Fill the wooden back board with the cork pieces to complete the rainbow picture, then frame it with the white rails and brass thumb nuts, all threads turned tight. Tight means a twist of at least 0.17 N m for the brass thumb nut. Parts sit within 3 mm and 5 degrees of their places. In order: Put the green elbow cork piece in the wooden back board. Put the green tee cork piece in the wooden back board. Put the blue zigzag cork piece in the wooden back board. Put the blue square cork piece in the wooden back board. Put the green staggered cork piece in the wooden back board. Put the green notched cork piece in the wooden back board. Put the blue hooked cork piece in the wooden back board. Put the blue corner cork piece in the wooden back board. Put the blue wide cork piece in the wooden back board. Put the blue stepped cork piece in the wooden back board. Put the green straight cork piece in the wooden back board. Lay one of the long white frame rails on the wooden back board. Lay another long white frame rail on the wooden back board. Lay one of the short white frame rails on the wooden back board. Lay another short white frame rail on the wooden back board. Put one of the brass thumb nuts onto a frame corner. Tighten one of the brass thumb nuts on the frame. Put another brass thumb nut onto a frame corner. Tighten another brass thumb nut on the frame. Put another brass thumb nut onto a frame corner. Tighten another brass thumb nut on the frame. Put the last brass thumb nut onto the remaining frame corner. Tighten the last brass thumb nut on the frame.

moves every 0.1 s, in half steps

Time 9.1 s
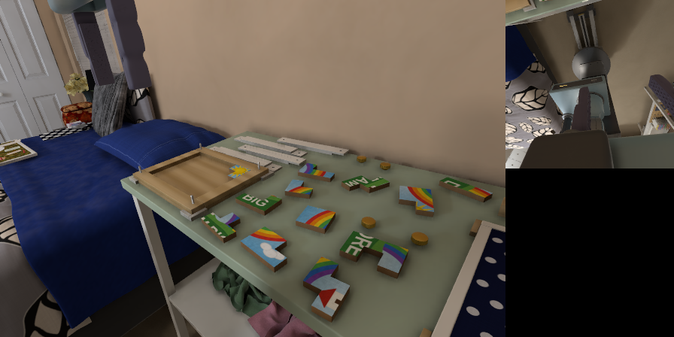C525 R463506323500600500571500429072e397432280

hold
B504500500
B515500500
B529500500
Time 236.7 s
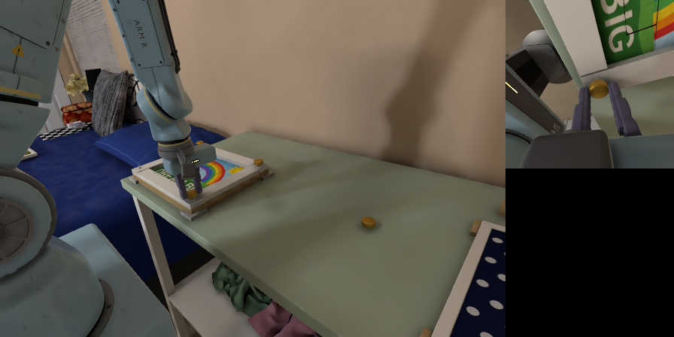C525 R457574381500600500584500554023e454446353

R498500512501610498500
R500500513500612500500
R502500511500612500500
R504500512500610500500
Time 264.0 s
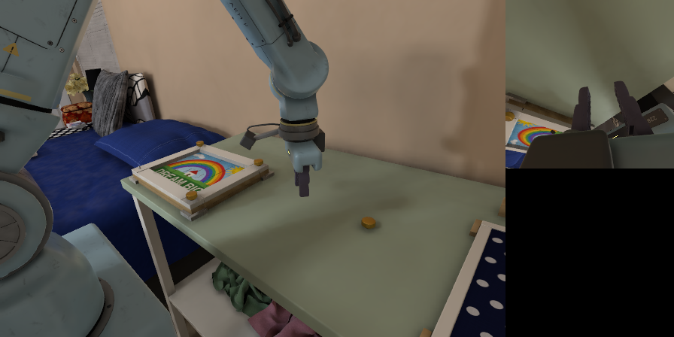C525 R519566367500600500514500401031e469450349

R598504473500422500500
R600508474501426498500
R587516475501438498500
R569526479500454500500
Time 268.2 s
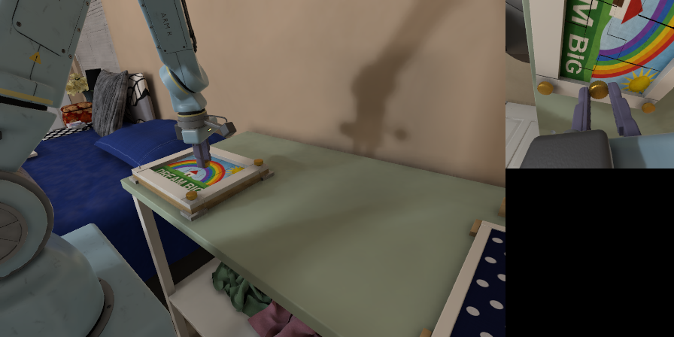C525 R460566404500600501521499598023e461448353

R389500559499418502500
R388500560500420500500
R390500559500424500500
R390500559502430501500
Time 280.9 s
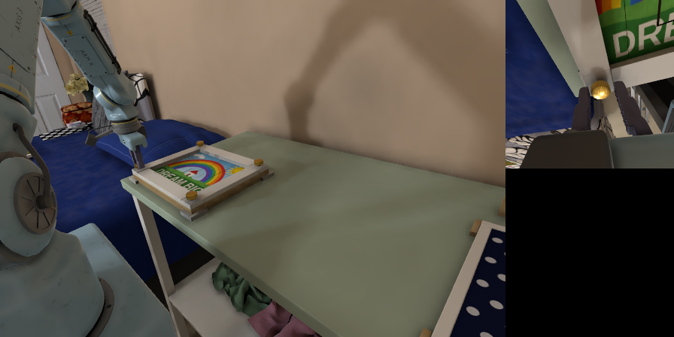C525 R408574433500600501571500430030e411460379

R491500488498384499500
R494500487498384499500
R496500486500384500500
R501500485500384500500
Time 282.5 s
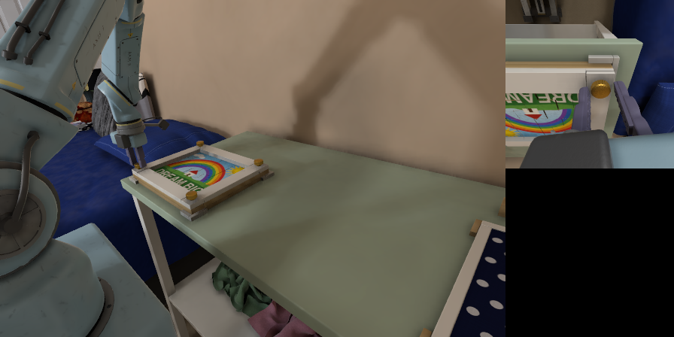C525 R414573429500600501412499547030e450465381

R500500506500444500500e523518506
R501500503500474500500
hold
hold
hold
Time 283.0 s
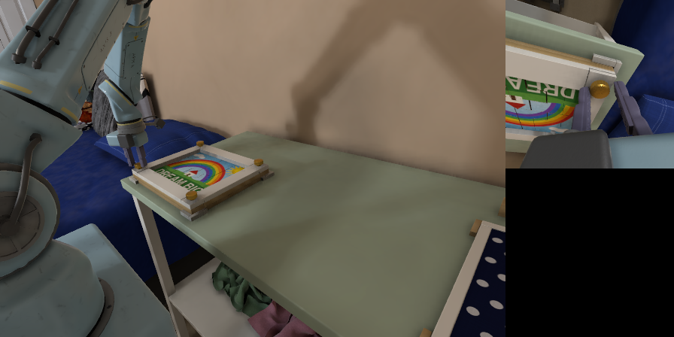C525 R414573429499600501405499531030e453467382

hold
hold
R498502499
hold
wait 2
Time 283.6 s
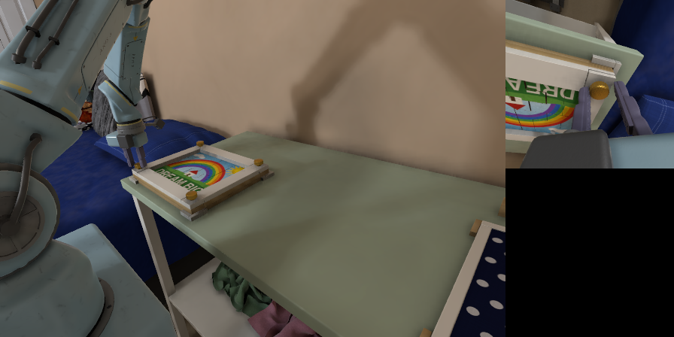C525 R414574429499600501405499531030e453467382

R498500499500528500490
R495500496500558500500
R492498493500582500500e453476494
R490498492500598500500e444472491
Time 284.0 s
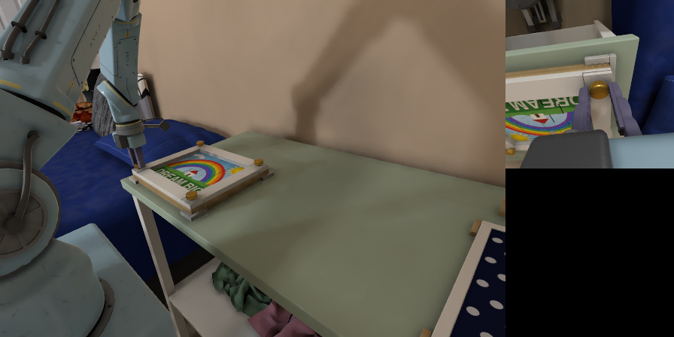C525 R413574428500600500430499571024e448465381

R489498494500606500500
R489498496500610500495
R488498498500612500500
R489498500500616500500
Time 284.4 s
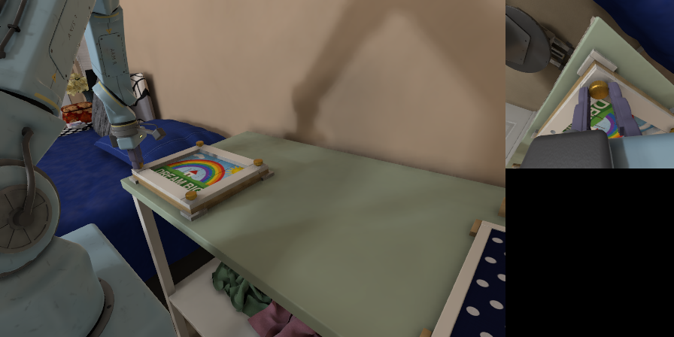C525 R411574428500600500495500600023e438461380

R489498502500616500500
R490498505501616498500
R491498507501618498500
R492498510500618500500
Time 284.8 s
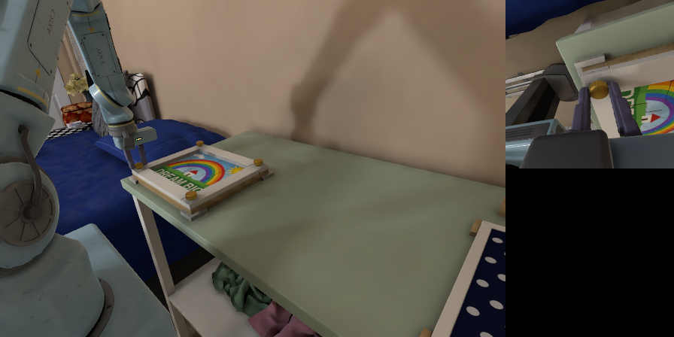C525 R408574428500600500574500567023e427459379

R496498511500618500500
R498498512500616500500
R500498511501614498500
R503498510501614498500
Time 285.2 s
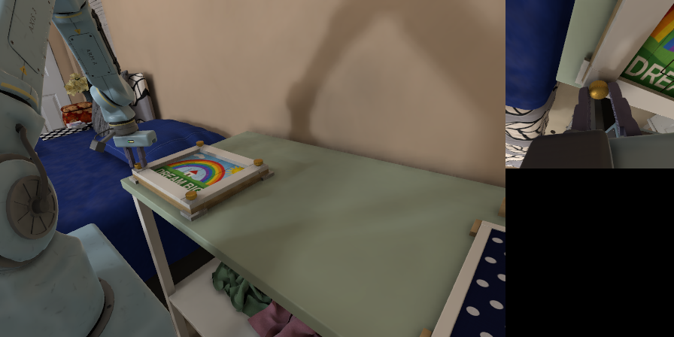C525 R408574431500600500597500474023e418460379

R505498510500616500500
R507498509500618500500
R511500506500616500500
R511500504500616500500
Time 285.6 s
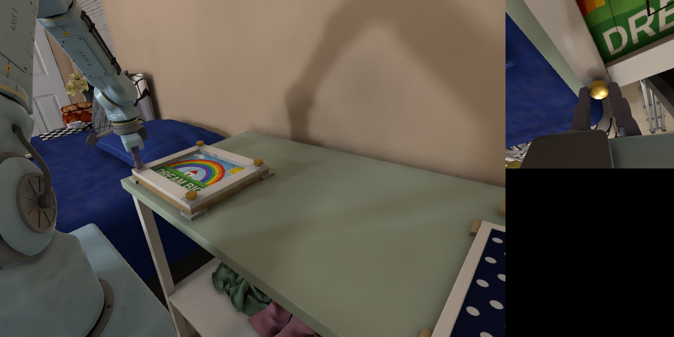C525 R409574433500600501540501409023e409461379

R512500502498618499500
R511500500498618499500
R512500496500616500500
R511500493500616500500
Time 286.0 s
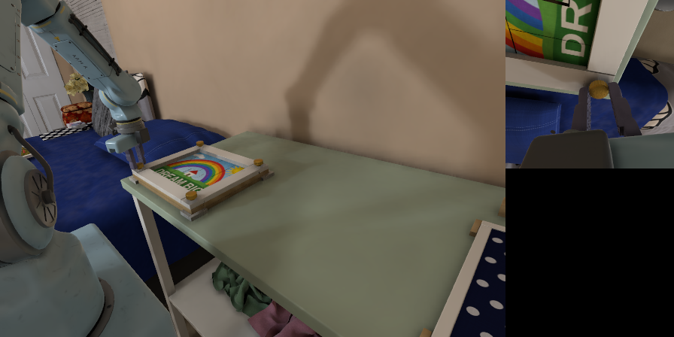C525 R412574433500600500464500407023e400463378

R510500491500616500500
R506500489500614500500
R503500491500598500500
R503500492500576500500
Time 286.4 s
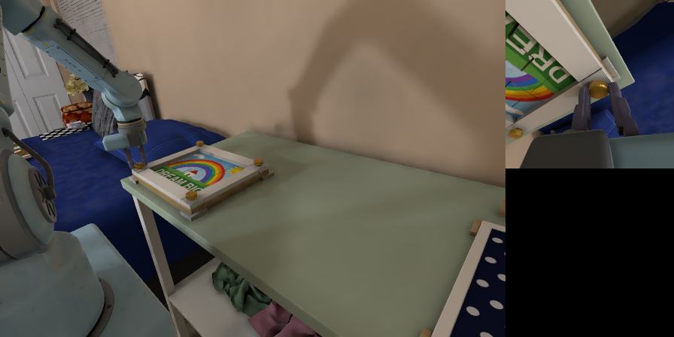C525 R413574431500600500407500464023e390466377

R501500498500528500500
R501500503500472500510
R499500508500426500508
R496500511500398500500
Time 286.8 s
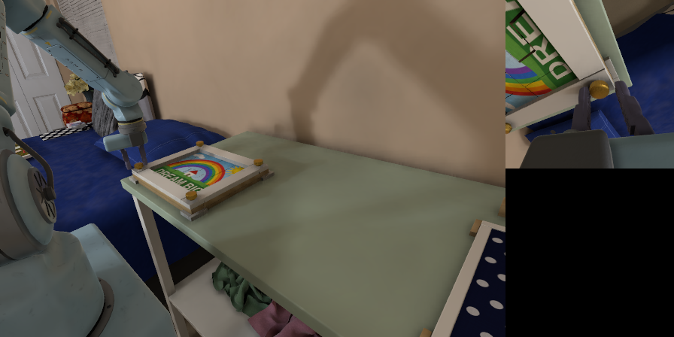C525 R413574432500600500416500445031e392465378

R494500511500386500500
R490500509500384500500
R487500506500384500500
R486500504500384500500
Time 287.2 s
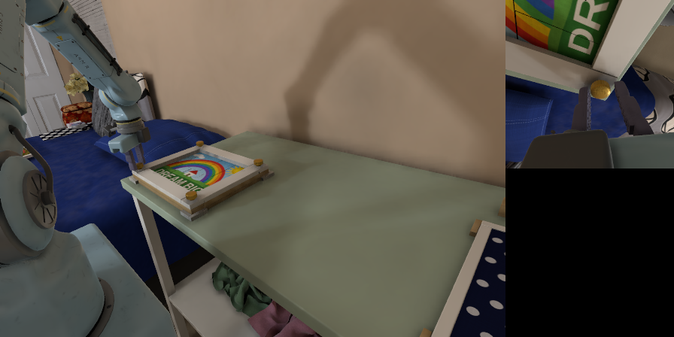C525 R411574434500600500490500401031e402462379

R487500500500384500500
R487500495500384500500
R487500494500386500500
R488500492501382498500
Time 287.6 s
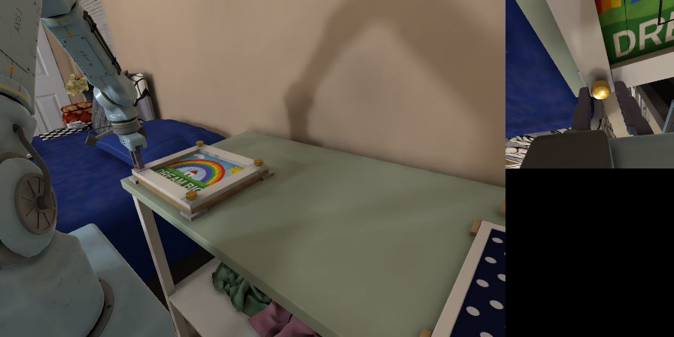C525 R408574433500600500571501430031e411461379

R491500488501382498500
R495500485500384500500
R499500485498384499500
R500500487498386499500
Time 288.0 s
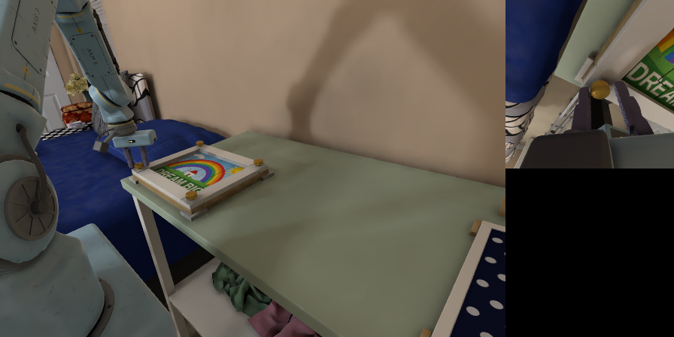C525 R407574430500600500599500511031e420459379

R503500486500386500500
R506500487500384500500
R508500490500384500500
R512500491500384500500
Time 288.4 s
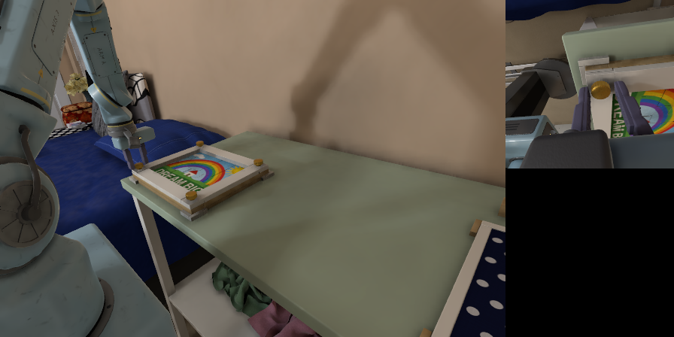C525 R408574428500600500554500584031e429459379

R513500492500384500500
R514500496500384500500
R515500501500384500500
R514500503500388500500e541512504
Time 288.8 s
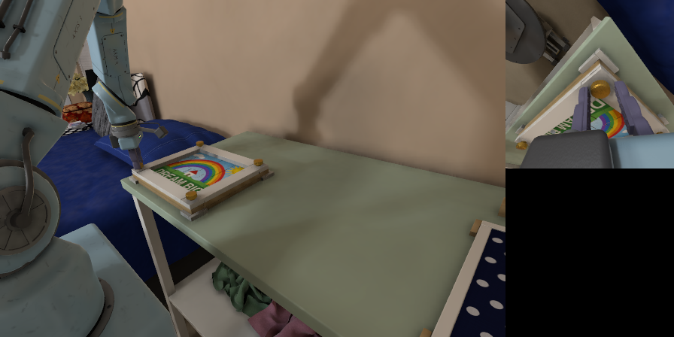C525 R412574427500600501470499595031e440461380

R511500506498392499500e539514505
R510502508498392499500e540518507
R509502510499402502500e538518507
R503500510499418502500e530516506
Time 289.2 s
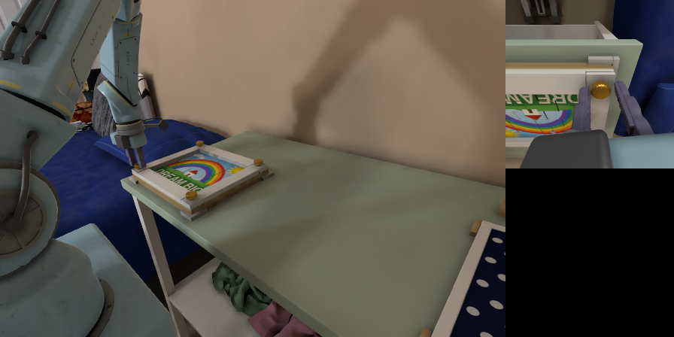C525 R414574429499600501412499548031e448465381

R500500506500444500500
R499500502500474500500
R499500502500494500500
hold
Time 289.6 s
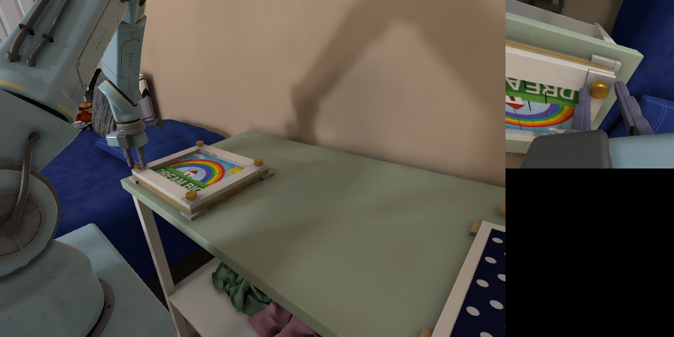C525 R413574430499600501405499531031e451466382

R500500500
R499500497500512500489
R497500497500538500500
R495500496500566500500
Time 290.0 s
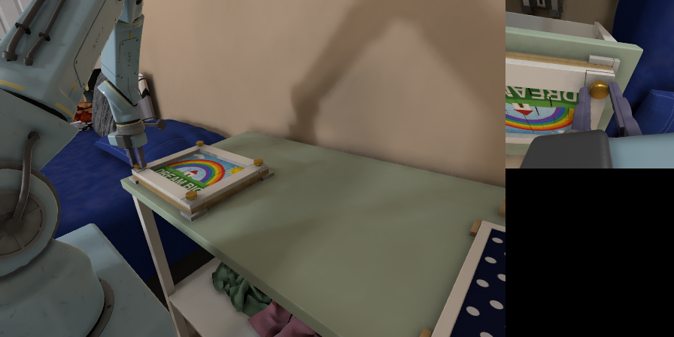C525 R413574429500600501410499543024e449466382

R492500493500588500500
R489500494500602500500
R489500496500608500495
R488500498500612500500
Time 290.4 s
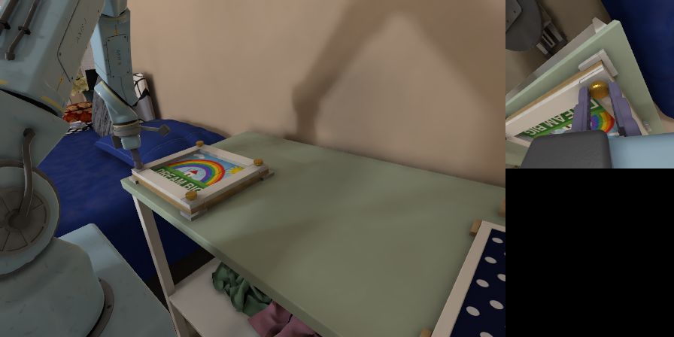C525 R412574428500600500462500593023e442462381

R487500500500614500500
R487500502500614500500
R488500504500616500500
R489500507501616498500
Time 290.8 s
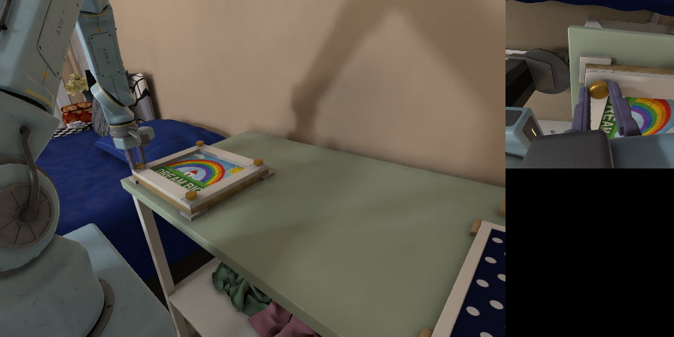C525 R409574428499600500556500583023e432460380

R490500509501618498500
R492500510500618500500
R496500511502616501500
R498500512500616500500
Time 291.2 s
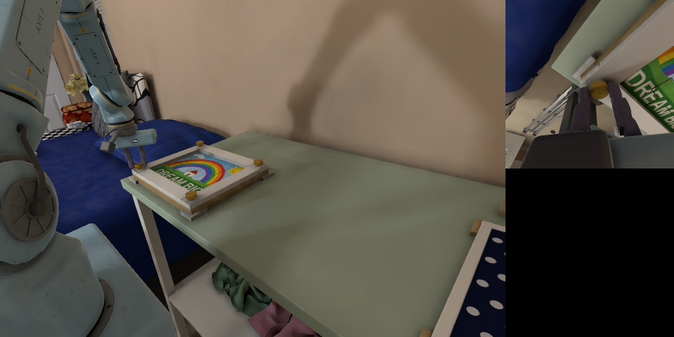C525 R408574430500600500600500508023e422459379

R500500511500616500500
R503500510500616500500
R506500508500616500500
R508500507498618499500
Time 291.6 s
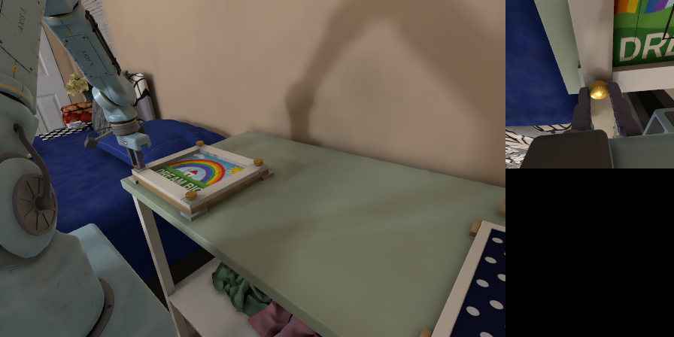C525 R408574432500600500569501428023e413460379

R509500505498616499500
R511500504500614500500
R510500501500616500500
R511500498500616500500
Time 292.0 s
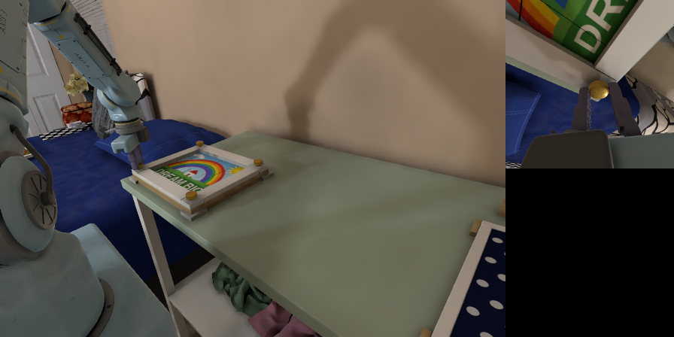C525 R410575433500600500499500400023e404462379

R510500495500616500500
R511500493500616500500
R508500490500616500500
R506500489500610500500
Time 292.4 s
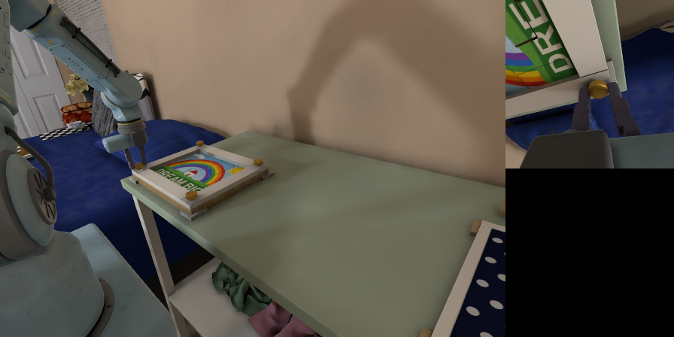C525 R413575432500600500422500438023e394464378

R503500491498592499500
R501500492498562499500
R501500498500506500500
R499500504500452500510
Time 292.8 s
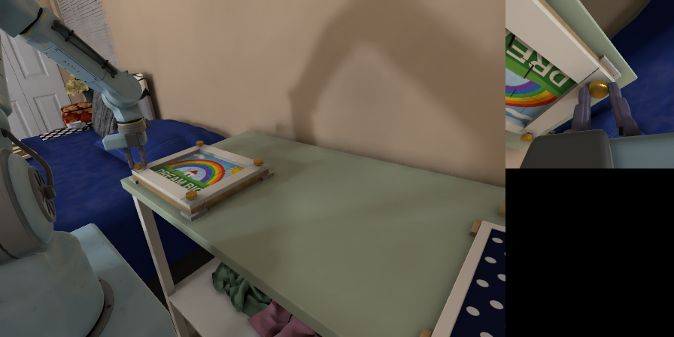C525 R413575431500600500403500476023e389467377

R497500508500412500508
R496500511500392500500
R492500510500384500500
R488500509500382500500
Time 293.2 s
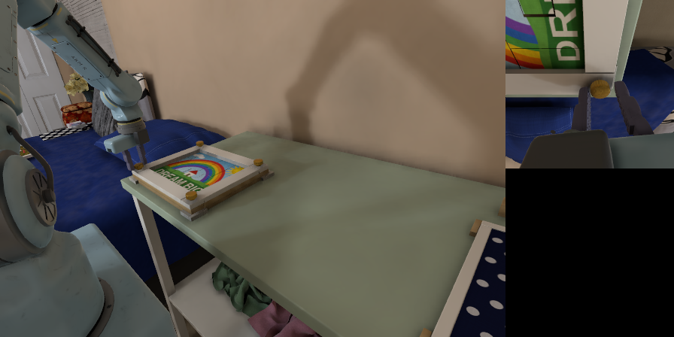C525 R412575433500600500456500410031e398464378

R488500504500382500500
R487500502498384499500
R485500499498384499500
R487500495500384500500
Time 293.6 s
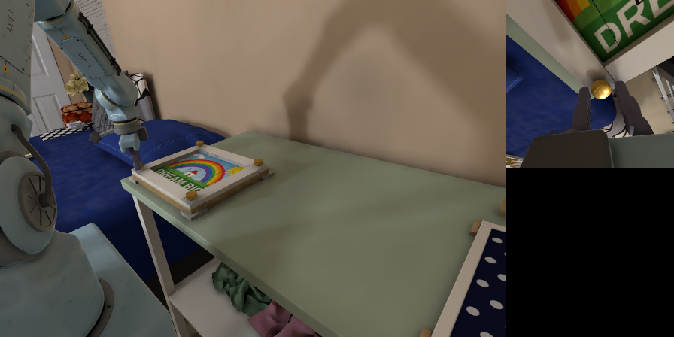C525 R409575433500600500542500409031e407462379

R488500492500386500500
R489500490500384500500
R493500489500384500500
R496500486500384500500
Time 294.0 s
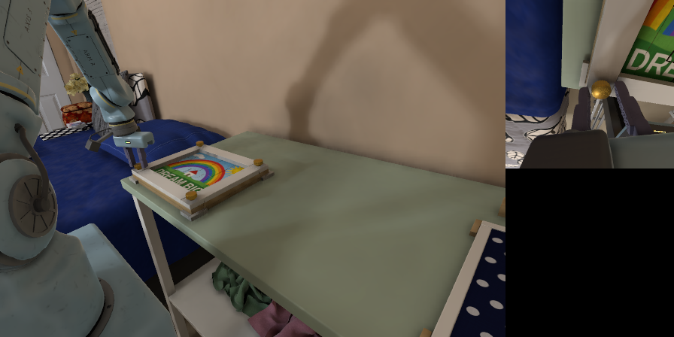C525 R407574432500600501594500465031e416460379

R499500485498384499500
R501500485498384499500
R505500487500384500500
R508500488500384500500
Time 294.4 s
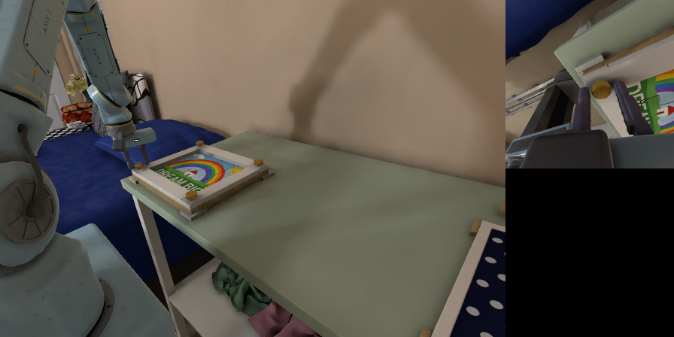C525 R407574428500600500587500550031e425459380

R510500491500382500500
R512502491499384502500
R515502495499384502500
R515500499500386500500
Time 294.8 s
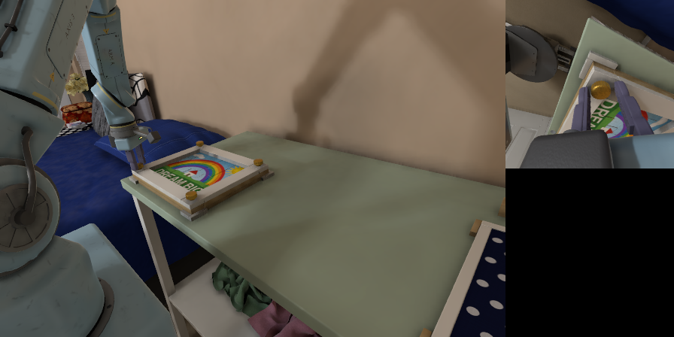C525 R410574427499600500504500600031e436461380

R512498502500388500500
R511500504500388500500
R513502506500392500500
R510500508500396500500
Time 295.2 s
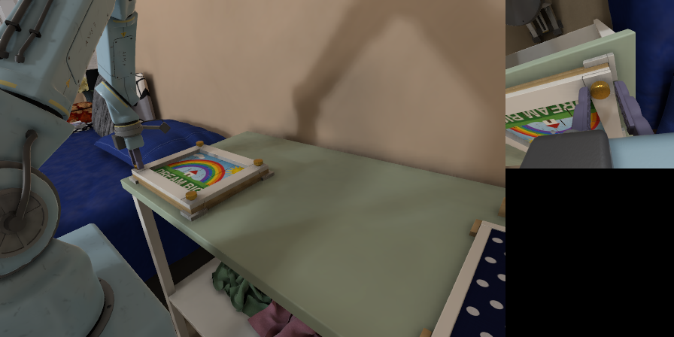C525 R413574428500600501429499570031e446464381

R507500509500408500500
R503500510500426500500
R498500506500456500500
R499500502
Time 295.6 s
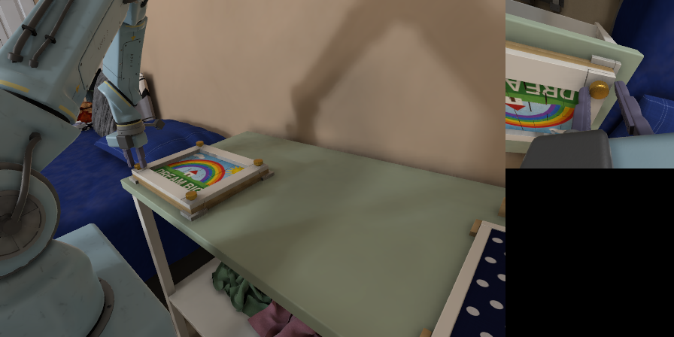C525 R413574429500600501405499532031e451467382

hold
hold
R497500497500528500469
R493500495500556500500
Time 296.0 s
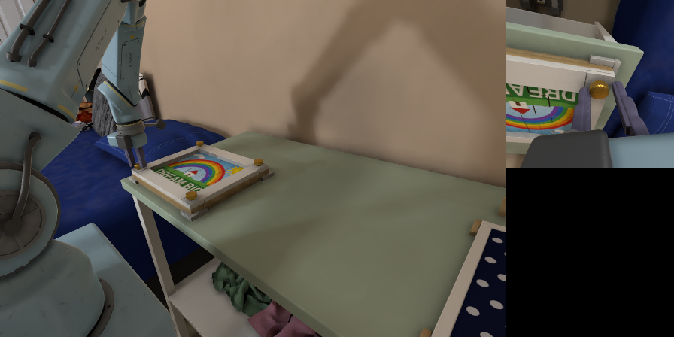C525 R413574429500600501410500544024e451466382

R492500493500580500500
R490500492499598502500
R489500494499608502500
R487500495500612500500
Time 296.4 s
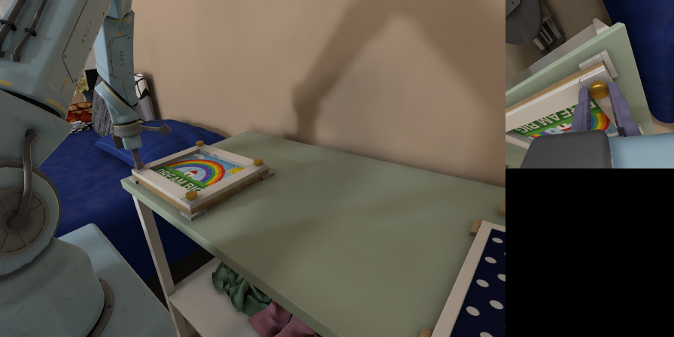C525 R412574428499600500464500593023e444463381

R486500497500614500500
R487500502500616500500
R490500503500618500500
R490500505501616498500
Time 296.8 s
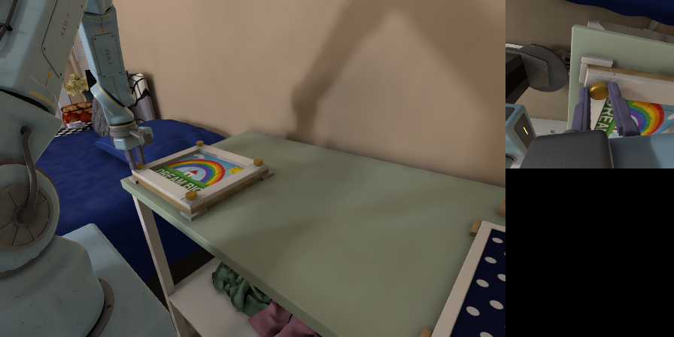C525 R409574428499600500549500587023e434460380

R492500504501592498500
R497500503500560500500
R497500501500544500500
R497500501500540500500
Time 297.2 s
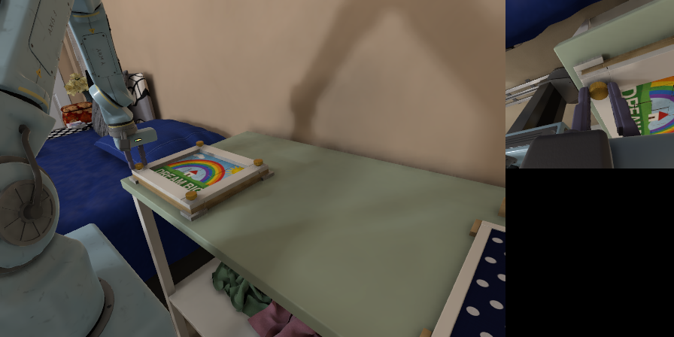C525 R408575429500600501583500556022e428460380

R497500501500538500500e477498498
R497500501498538499500
R497500501498540499500
R499500502500540500500
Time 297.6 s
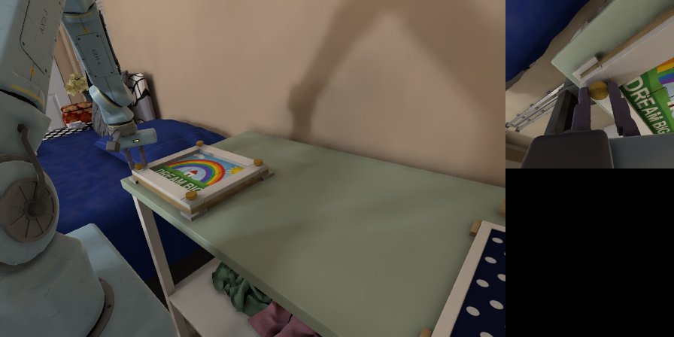C525 R408575430500600500596500529022e423460380

R499500502500538500500
R499500502500538500500
R499500502500538500500
R499500502500538500500
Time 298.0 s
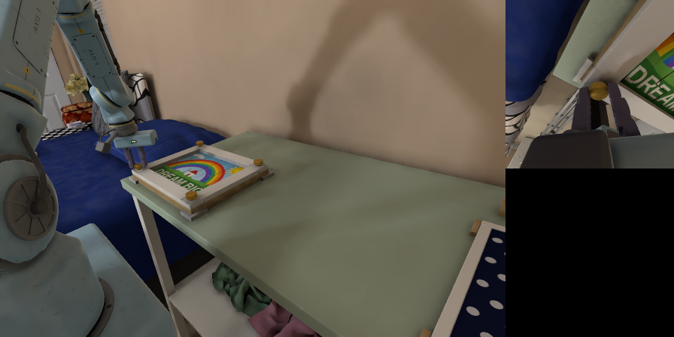C525 R408575430500600501600500500022e420460380

R499500502500538500500
R499500502500538500500
R499500502499540502500
R500500500499540502500
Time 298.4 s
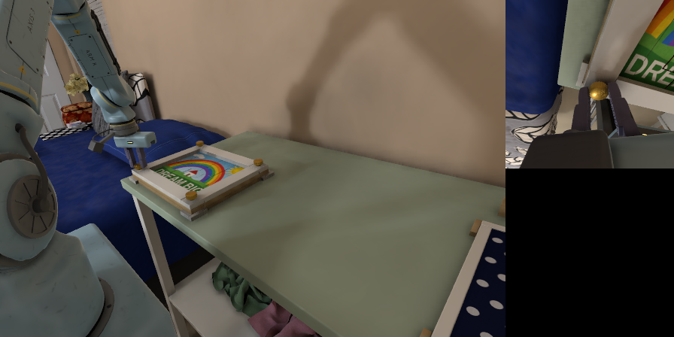C525 R408575431500600501596501471022e417460379

R500500500498538499500
R499500502498538499500
R499500502500540500500
R500500500500540500500
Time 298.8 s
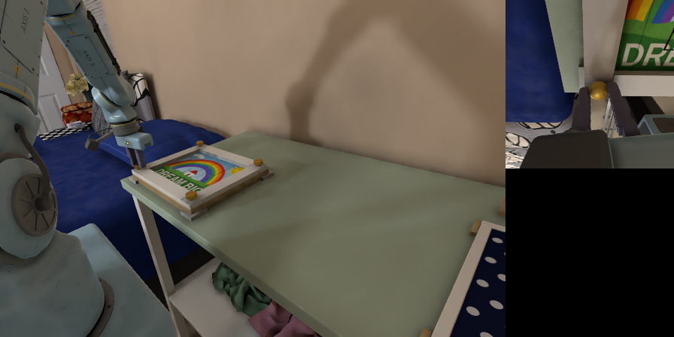C525 R408575432500600501585500447022e414460379

R500500500499538502500
R500500500499538502500
R500500500500538500500
R500500500500540500500
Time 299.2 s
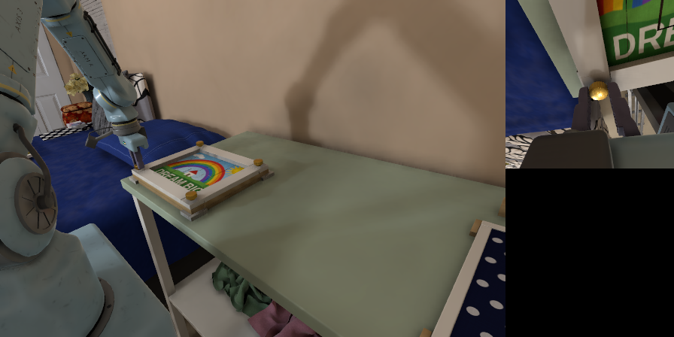C525 R409575432500600501563500423022e411460379

R502500501499562502500
R506500502499594502500
R506500500498612499500
R507500498500616500500
